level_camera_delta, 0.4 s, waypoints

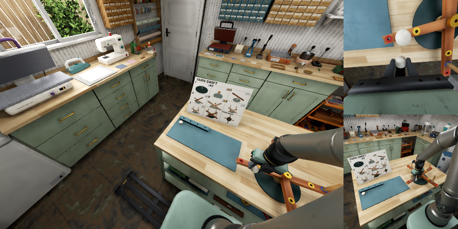R 397 572 185, 0 100 0, 85 0 -52, 31. Base. Camera 727, 0 73 68, 100 0 0

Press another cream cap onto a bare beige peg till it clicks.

R594451397500500500490 B500500500
